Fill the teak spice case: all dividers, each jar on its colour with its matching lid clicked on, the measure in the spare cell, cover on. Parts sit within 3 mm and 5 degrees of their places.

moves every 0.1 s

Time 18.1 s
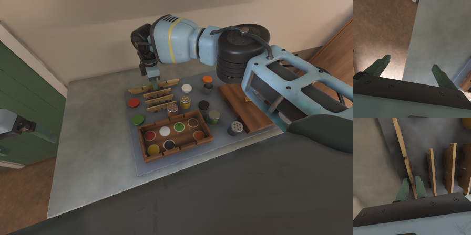C558 R474610361500600500532500405018e536542316 L396588281500600500595500532110e378493217 E481558

hold
hold
R500499500500500500482
hold
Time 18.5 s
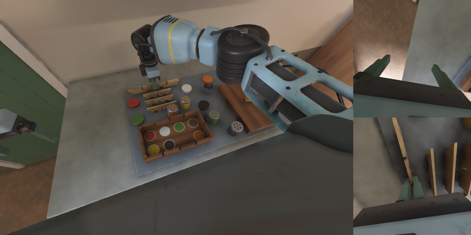C558 R474610361500600500532500405004e536542316 L396588281500600500595500532110e378493217 E481558

hold
hold
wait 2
R500494500
R500487500
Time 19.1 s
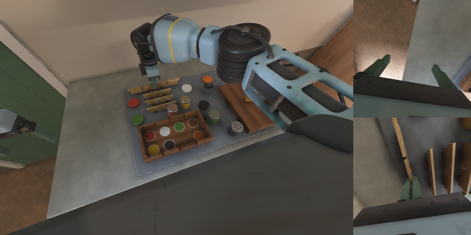C558 R474609361500600500532500405004e536541316 L396588281500600500595500532110e378493217 E481558

R500480500
R501476498
R504474490
R508476479
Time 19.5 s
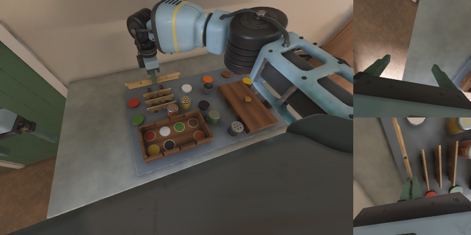C558 R475598358500600501532501405004e540535318 L396588281500600500595500532110e378493217 E481558

R513485467
R516495458
R518499455e532487505
R518500454
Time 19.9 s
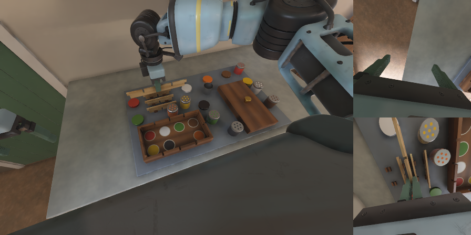C558 R482595340500600501532501405004e555528320 L396588281500600500595500532110e378493217 E481558

R518501454
R517500454500500499500
R517501454
R517501454
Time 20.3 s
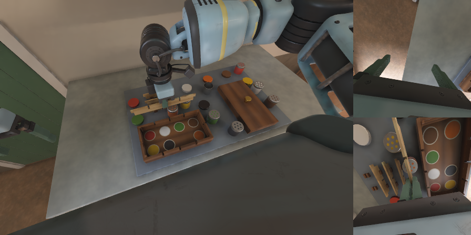C558 R490595319500600501532501405004e565525321 L396587281500600500595500532110e378493216 E481558

R517501454e513494499
R517501455e510494499
R514504462e505496499
R511508470
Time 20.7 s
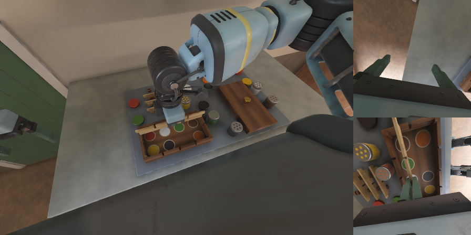C558 R496597303500600500532500405004e569524321 L396589281500600500595500532110e378494217 E481558

R507506483
hold
R500500500
hold
hold
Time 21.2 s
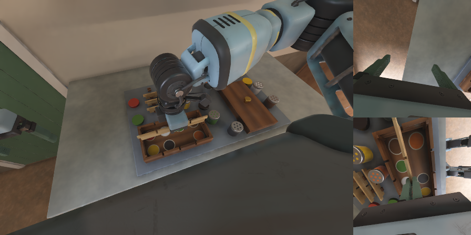C558 R498598298500600499532499405004e569524320 L396588281500600500595500532110e378493217 E481558

R500501498500500502500
R500503496500500504500
R500503495499500504500
R500503496499500503500
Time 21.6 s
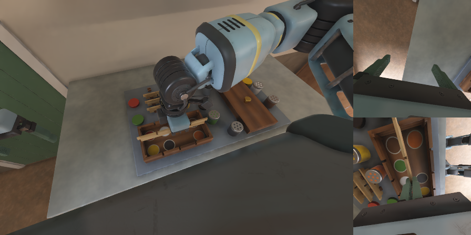C558 R498598297497600499532500405004e571525321 L396588281500600500595500532110e378493217 E481558

R500505499
R501505500
R503502501
R503502501500500499500
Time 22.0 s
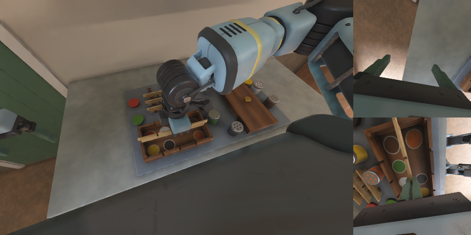C558 R498600296495600498532500405004e573526321 L396588281500600500595500532110e378493217 E481558

R501504501501500498500
R500505500501500497500
R500505500501500498500
R499506500501500499500
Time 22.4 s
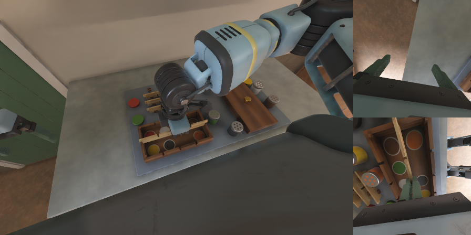C558 R498602297498600500532500405004e570527321 L396588281500600500595500532110e378493217 E481558

R499506500500500499500
R499505500
R499505500
R499505501
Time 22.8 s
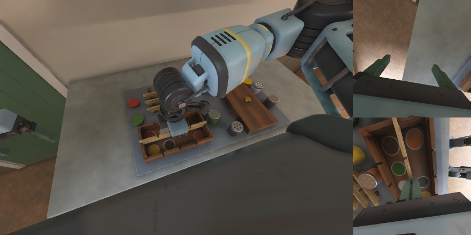C558 R498605297499600500532500405004e569528321 L396588281500600500595500532110e378493217 E481558

R499503502
R499502503
R499502504
R499502503
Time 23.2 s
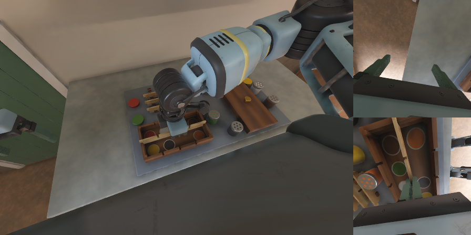C558 R498605297499600500532500405004e569529321 L396588281500600500595500532110e378493217 E481558

R500501501
R500502499
R501502497
R501502497
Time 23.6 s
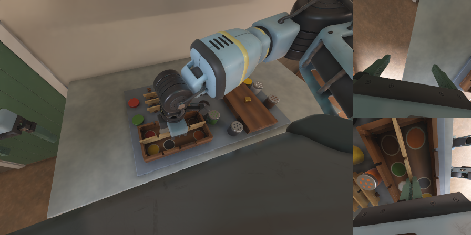C558 R498606297499600500532500405004e569529321 L396588281500600500595500532110e378493217 E481558

R501504498
R501506499
R500506499
R500505499
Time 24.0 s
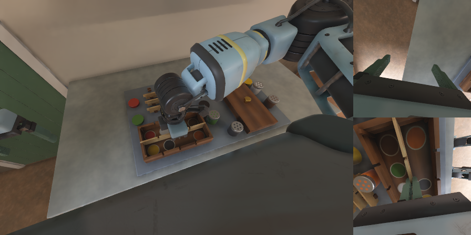C558 R498608297499600500532500405004e569530321 L396588281500600500595500532110e378493217 E481558

hold
hold
R500501500500500500514
R500500500
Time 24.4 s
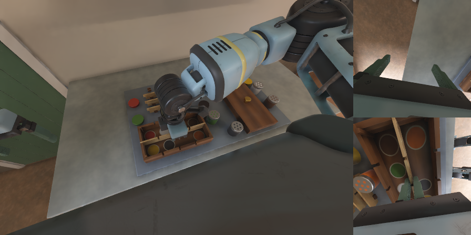C558 R498608297499600500532500405009e568531321 L396588281500600500595500532110e378493217 E481558

R500499500
R500498500
R500495500
R500491500e500491499
